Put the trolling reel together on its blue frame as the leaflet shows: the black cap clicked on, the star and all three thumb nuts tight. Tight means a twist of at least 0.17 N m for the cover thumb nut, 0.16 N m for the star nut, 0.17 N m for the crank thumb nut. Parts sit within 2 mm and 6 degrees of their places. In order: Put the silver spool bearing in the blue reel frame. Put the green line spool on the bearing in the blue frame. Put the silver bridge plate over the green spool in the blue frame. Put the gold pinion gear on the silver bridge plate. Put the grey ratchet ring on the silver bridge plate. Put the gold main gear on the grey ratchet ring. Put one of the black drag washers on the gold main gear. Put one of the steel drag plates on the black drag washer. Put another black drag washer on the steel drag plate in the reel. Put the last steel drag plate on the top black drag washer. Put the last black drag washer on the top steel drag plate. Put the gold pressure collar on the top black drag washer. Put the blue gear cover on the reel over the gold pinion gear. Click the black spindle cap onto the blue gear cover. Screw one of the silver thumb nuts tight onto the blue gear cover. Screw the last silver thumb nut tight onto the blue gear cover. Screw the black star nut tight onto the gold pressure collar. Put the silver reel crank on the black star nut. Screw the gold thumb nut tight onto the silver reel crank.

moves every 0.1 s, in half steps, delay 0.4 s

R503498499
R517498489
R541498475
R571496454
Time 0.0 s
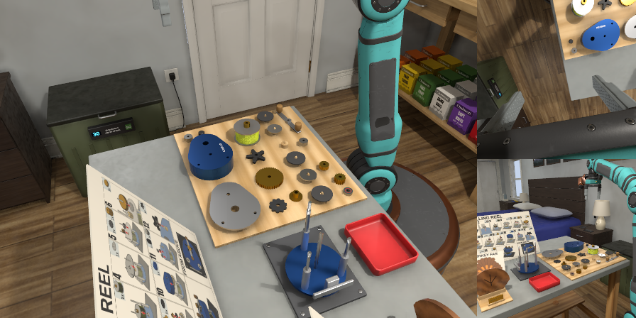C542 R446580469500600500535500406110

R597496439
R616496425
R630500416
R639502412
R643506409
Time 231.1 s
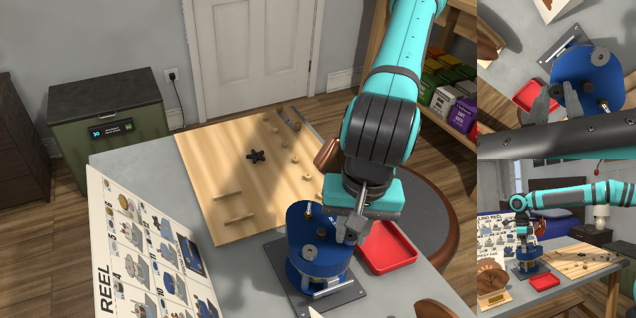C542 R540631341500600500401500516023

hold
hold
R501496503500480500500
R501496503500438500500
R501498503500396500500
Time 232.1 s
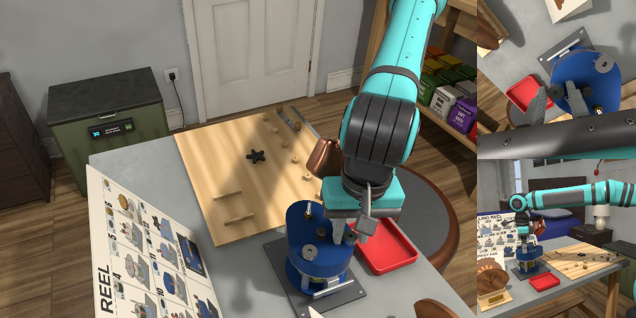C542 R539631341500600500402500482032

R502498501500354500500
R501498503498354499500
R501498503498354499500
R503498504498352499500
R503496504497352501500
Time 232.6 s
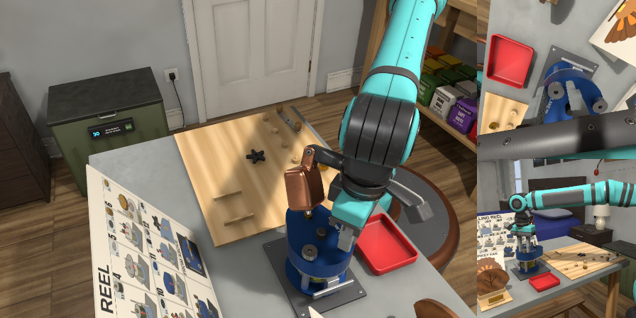C542 R539631341500600501462501408032

R501496503497352501500
R501496503500354500500
R501498503500354500500
R502498501500352500500
R501498503500352500500
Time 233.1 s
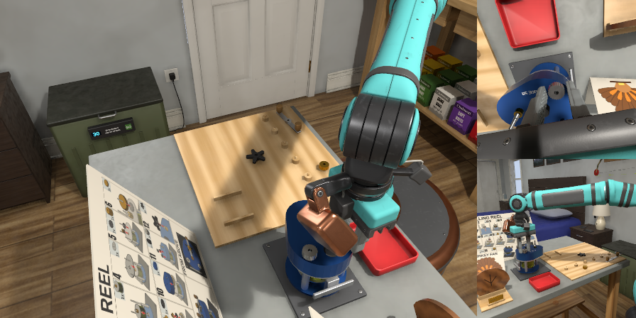C542 R539631341500600500557500418032

R501496503500352500500
R501498503500354500500
R501498503500354500500
R501498503501354498500
R501496503501352498500
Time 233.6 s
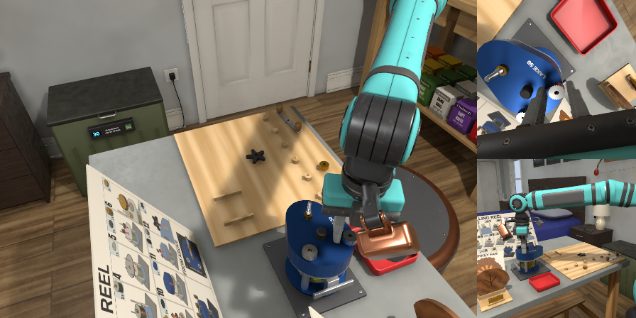C542 R539631341500600500600500505032

R501496503501352498500
R502496501500352500500
R501498503500354500500
R501498503500354500500
R501498503500354500500
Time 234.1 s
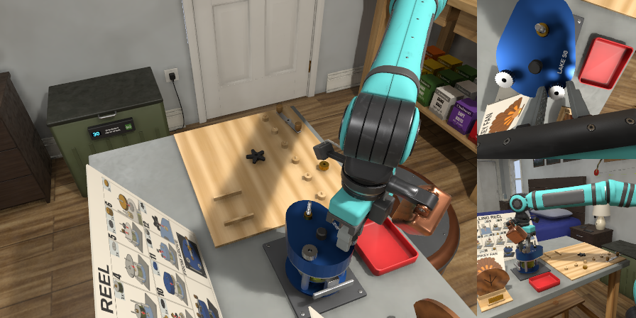C542 R539631341500600500550500587032

R501498503500356500500
R502498501500388500500
R502498501500432500483
hold
R503496504
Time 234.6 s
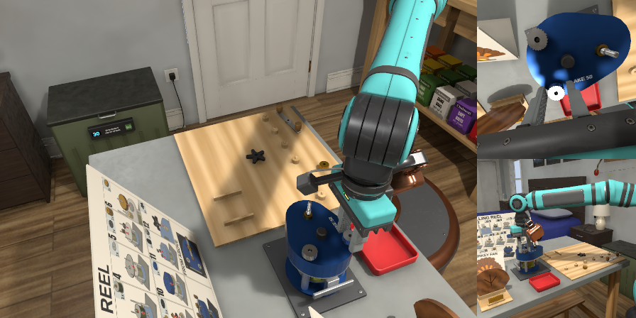C542 R539631341500600500453500588032

hold
hold
hold
R503496504500544500500
R503496504500590500500
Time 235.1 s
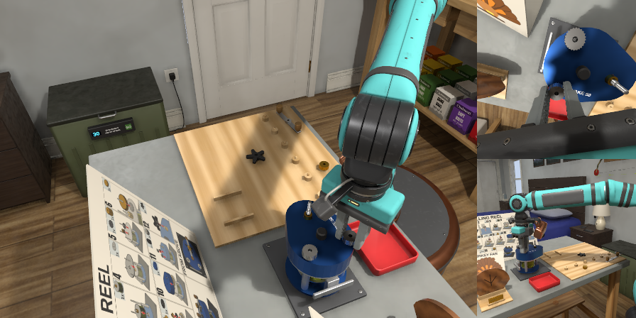C542 R539631341500600500423500564023

R501496503500626500500
R501496503500642500500
R501496503500646500500
R501496503500648500500
R501496503500646500500
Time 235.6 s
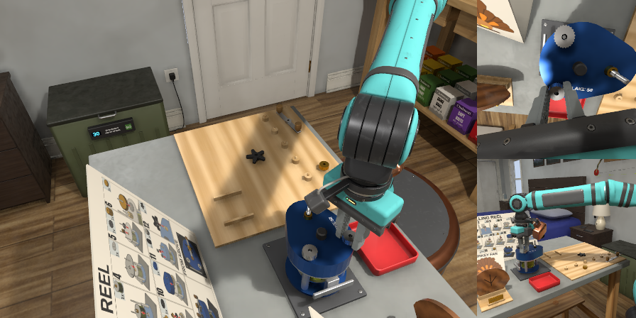C542 R539631341500600500450500586023

R501496503500648500500
R501496503500646500500
R502496501500648500500
R502496501500648500500
R502496501500648500500
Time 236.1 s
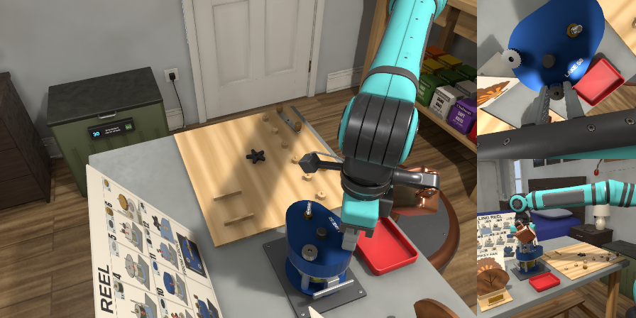C542 R539631341500600500546500589023

R502496501500646500500
R500496500500646500500
R500496500500648500500
R499496502499648502500
R499496502499648502500
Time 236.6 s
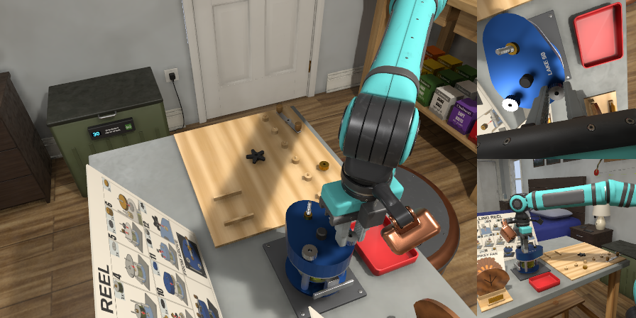C542 R539631341500600500600500509023

R499496502499648502500
R499496502499648502500
R499496502499648502500
R499496502501646503500
R499496502501646503500
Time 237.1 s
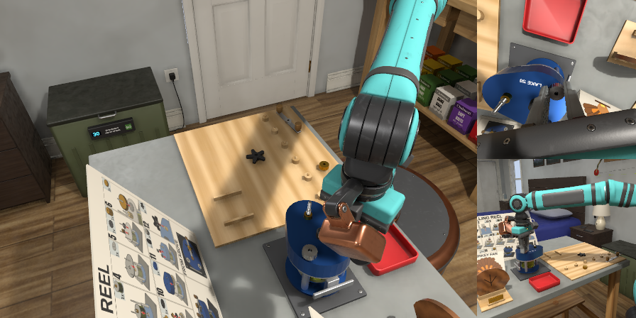C542 R540631341501600500561500420023

R499496502501646503500
R498496504502648501500
R498496504502648501500
R498496504502648501500
R500496504502648501500
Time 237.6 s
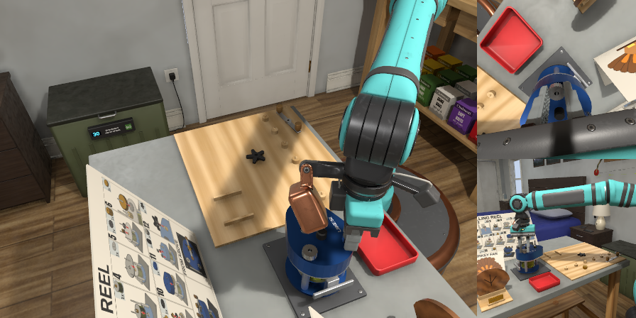C542 R540631341500600500465500406023

R500496504502648501500
R500496504500626500500
R500496504500584500500
hold
hold
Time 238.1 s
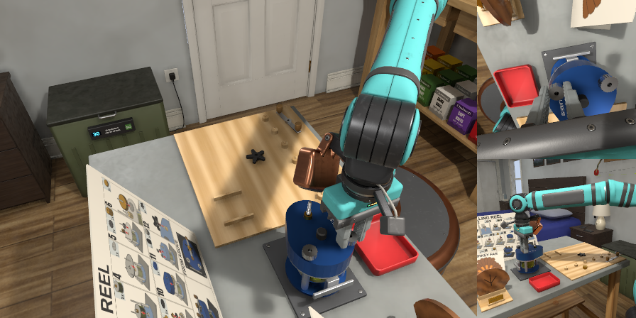C542 R540631341500600500402500480023

hold
hold
hold
R500496504500500500514
R500496504500500500508
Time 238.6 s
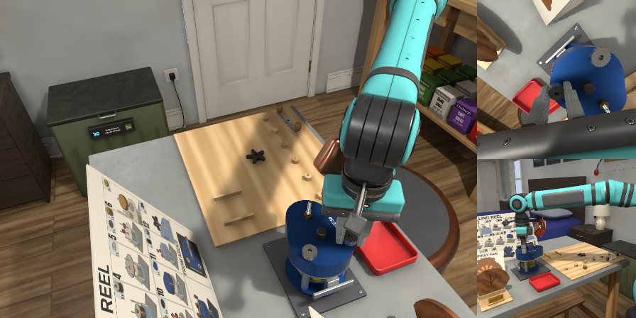C542 R539631341500600500401500516023

hold
hold
R502498501500480500500
R502498501500438500500
R501498503500396500500
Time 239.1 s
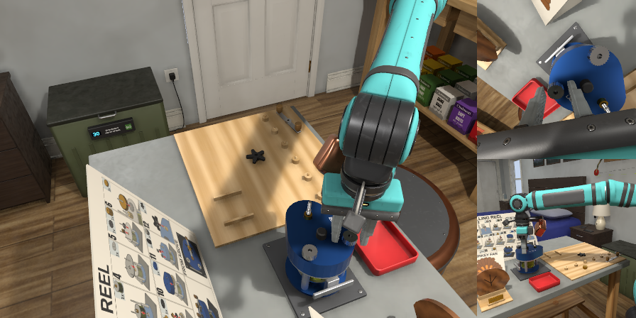C542 R539631341500600500401500517031

R501498503500368500500
R501496503500358500500
R503496504500354500500
R503496504500354500500
R503498504500352500500
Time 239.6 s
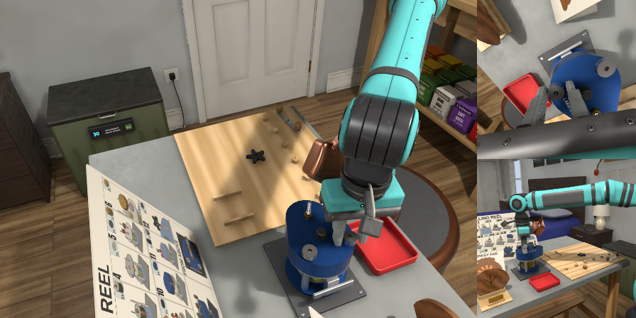C542 R539631341500600500404500473031

R501498503499352502500
R501498503497352501500
R501498503498354499500
R501496503500354500500
R501498503500354500500
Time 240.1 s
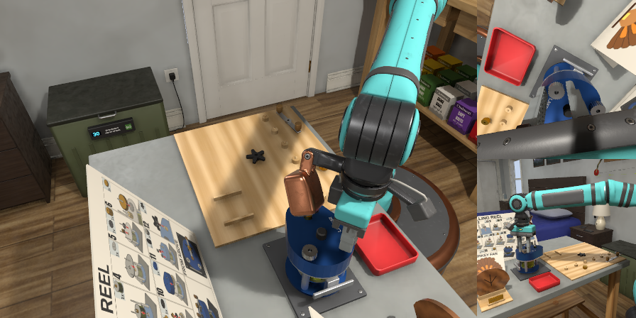C542 R539631341500600501471501404031

R502496501500352500500
R501496503498352499500
R501496503498352499500
R501498503498354499500
R501498503500354500500
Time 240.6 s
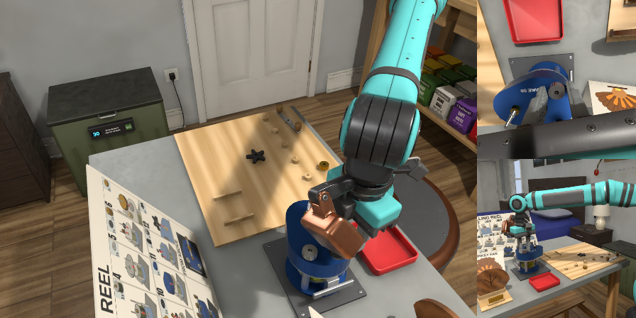C542 R539631341500600500565501424031

R502498501500354500500
R501498503500352500500
R501498503500352500500
R501498503500352500500
R501496503500354500500
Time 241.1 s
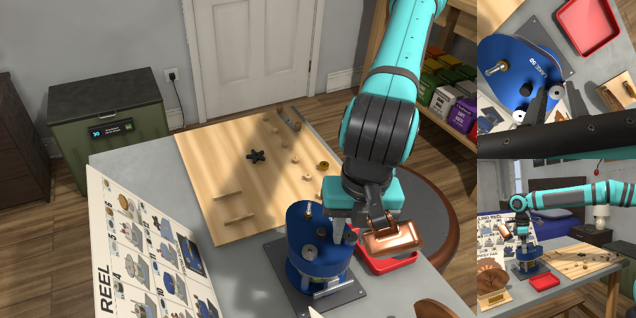C542 R539631341500600500599500514031

R502496501500354500500
R501496503500354500500
R501498503500352500500
R501498503500352500500
R501498503500352500500
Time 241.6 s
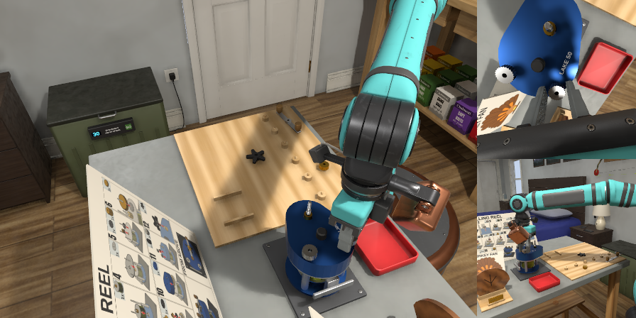C542 R539631341500600500541500591031

R502498501502356501500
R501496503502390501500
R504496502502432501484
R503496504500470500500
hold
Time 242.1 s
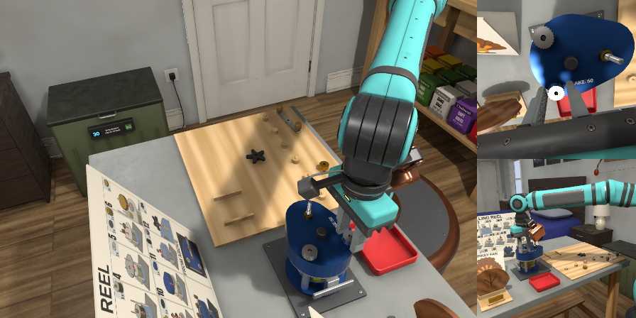C542 R539631341500600500445500583031

hold
hold
R501498503500500500490
hold
hold
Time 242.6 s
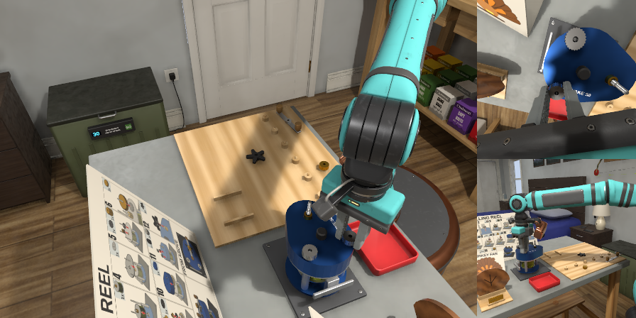C542 R539631341500600500422500563023

R501498503500546500500
R501498503500590500500
R501498503500628500500
R501498503500640500500
R501498503500644500500
R501498503500646500500
R501498503500648500500
R501498503500648500500
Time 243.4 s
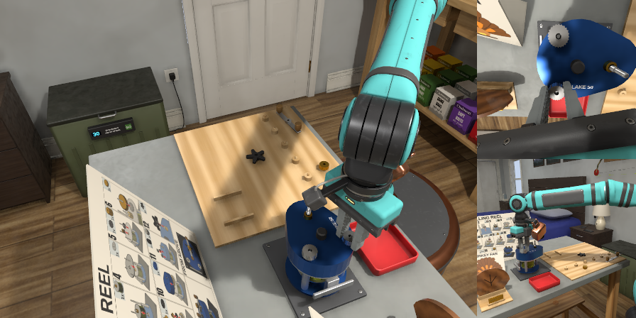C542 R539631341500600500459500591023

R501498503500648500500
R501498503500646500500
R501498503500646500500
R502498501500646500500
R501498503500648500500
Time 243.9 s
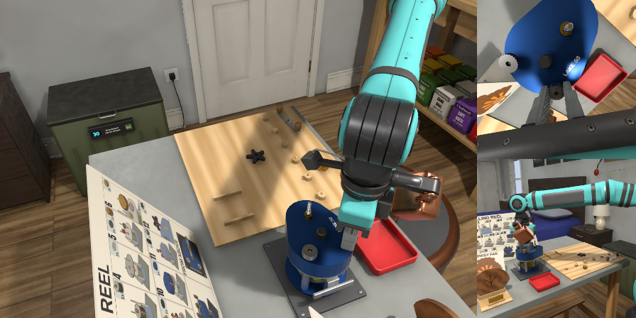C542 R539631341500600500555500584023

R501498503500648500500
R499498502500648500500
R499498502500648500500
R499498502500648500500
R499498502499648502500
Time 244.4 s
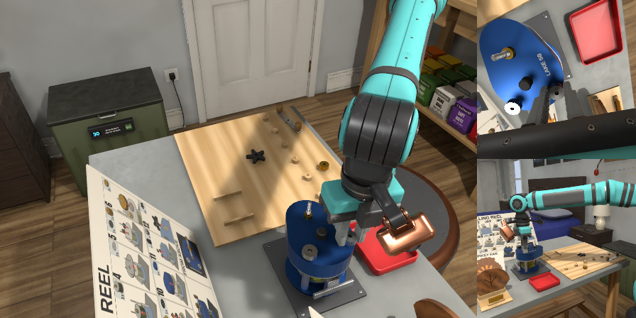C542 R540631341500600500600500499023

R499498502499648502500
R499498502502646501500
R499498502502646501500
R499498502502646501500
R499498502502648501500
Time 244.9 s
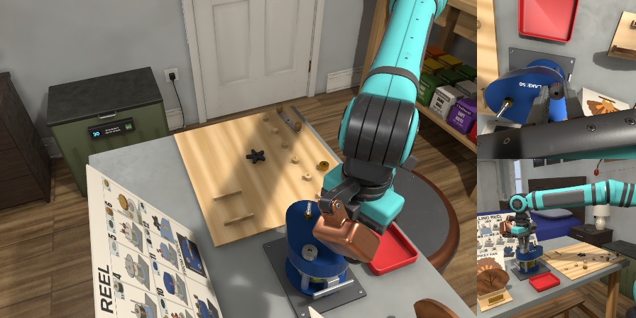C542 R540631341500600500552500415023

R498498504502648501500
R498498504502648501500
R498498504502648501500
R500498504502648501500
R500498504502646501500
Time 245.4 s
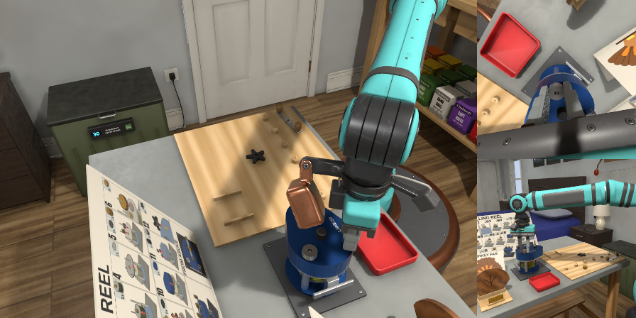C542 R540631341500600500456500410023

R500498504503626499500
R500498504501584498500
hold
R500498504500516500500
hold
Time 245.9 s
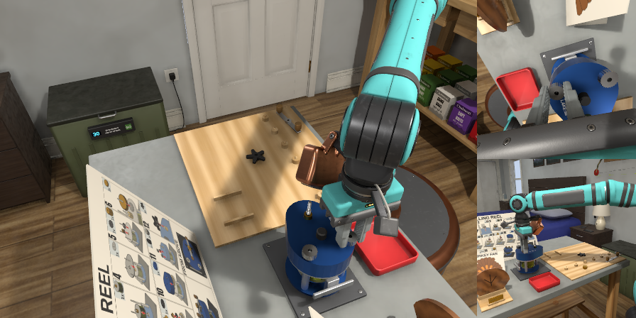C542 R540631341500600500401500489023

hold
hold
R500498504500500500514
R500498504500500500509
hold
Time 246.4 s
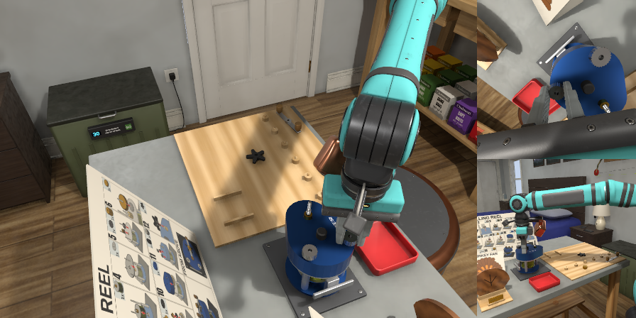C542 R539631341500600500401500516023

hold
R502496501500478500500
R502496501500436500500
R502496501500394500500
R501498503500368500500
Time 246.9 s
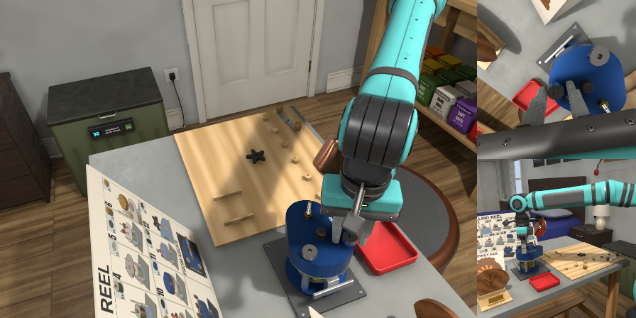C542 R539631341500600500401500517032

R501498503500356500500
R501498503500352500500
R503496504499352502500
R503496504499352502500
R503496504499352502500
